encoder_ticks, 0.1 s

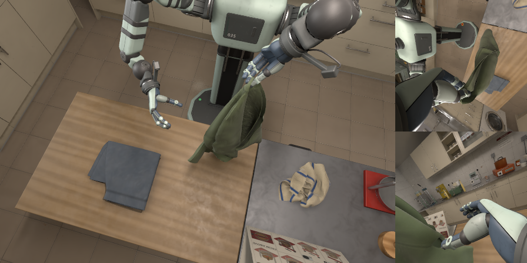R joints 138 21 -19 111 -70 16 20, 553 -166 413, 21 96 -21, 98 -21 0, 74, tips 12 -4 105, 17 83 106, 3 82 105, -11 83 102. L joints 146 6 39 41 -14 -99 -156, 536 43 661, 60 -52 -61, 74 7 67, 0, tips 15 -34 105, 19 -43 106, 4 -38 105, -10 -38 102. Torso joints 834. Base. Camera 889 -22 1142, -37 -6 -93, -24 97 3
3619,2282,1836,3310,1250,2224,2277,74,12,-4,105,17,83,106,3,82,105,-11,83,102,3714,2117,2491,2518,1894,925,272,0,15,-34,105,19,-43,106,4,-38,105,-10,-38,102,834,0,0,2048

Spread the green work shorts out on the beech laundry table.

3619,2283,1836,3310,1249,2224,2277,73,13,-4,105,17,83,106,3,82,105,-11,83,102,3715,2117,2491,2519,1893,925,271,0,20,-76,75,14,-14,88,5,-25,97,-10,-39,102,834,0,0,2048
